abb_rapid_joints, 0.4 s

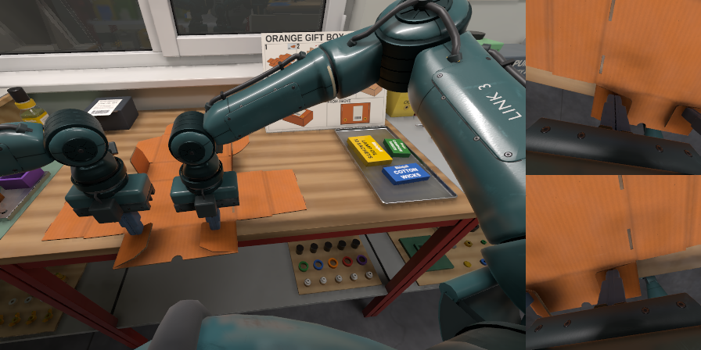R joints 109 13 -115 102 105 -67 90, 401 -9 821, 0 0 -100, -15 -99 0, 0. L joints 99 39 -102 110 93 -82 61, 424 141 837, 1 2 -100, -15 -99 -2, 0. Torso joints 276. Base. Camera 108 -25 1210, 70 -21 -68, -29 -96 0
T_ROB_R: MoveAbsJ [109.3,12.8,-115.5,102.0,105.3,-66.5,90.5], vmax, fine, tool0;
T_ROB_R: g_MoveTo 0.0;
T_ROB_L: MoveAbsJ [98.8,39.2,-101.8,109.9,93.4,-82.5,61.0], vmax, fine, tool0;
T_ROB_L: g_MoveTo 0.0;
Set_torso [275.9];
Set_base [0.0,0.0,0.0];

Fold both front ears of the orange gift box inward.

T_ROB_R: MoveAbsJ [112.2,14.6,-112.6,102.6,108.3,-70.3,87.2], vmax, fine, tool0;
T_ROB_R: g_MoveTo 0.4;
T_ROB_L: MoveAbsJ [99.9,38.7,-101.1,109.9,94.7,-83.3,61.5], vmax, fine, tool0;
T_ROB_L: g_MoveTo 15.0;
